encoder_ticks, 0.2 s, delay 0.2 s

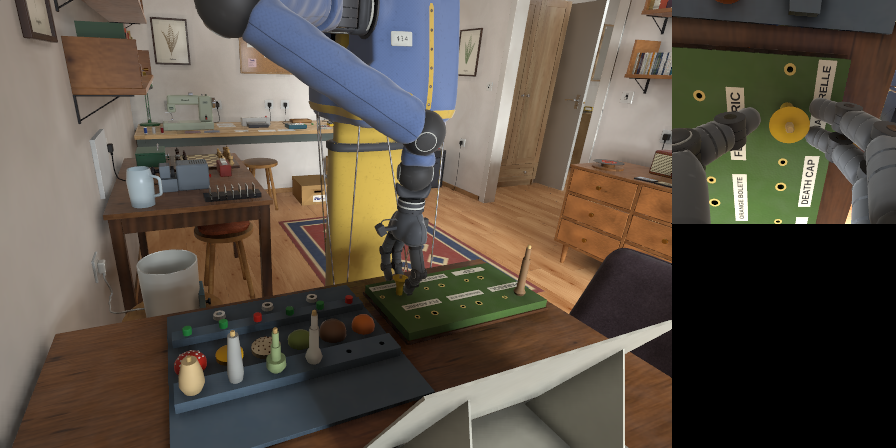R joints 85 43 -122 115 -60 -15 -22, 578 -246 822, -4 0 -100, -100 -1 4, 45, tips 0 -35 177, 15 34 178, -15 33 178. Torso joints 849. Base. Camera 1310 -721 1293, -86 35 -36, 37 93 3
3020,2541,662,3355,1365,1873,1792,45,0,-35,177,15,34,178,-15,33,178,849,0,0,2048

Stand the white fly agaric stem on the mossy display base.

3087,2582,670,3386,1327,1921,1787,45,0,-34,176,15,33,178,-15,33,177,847,0,0,2048
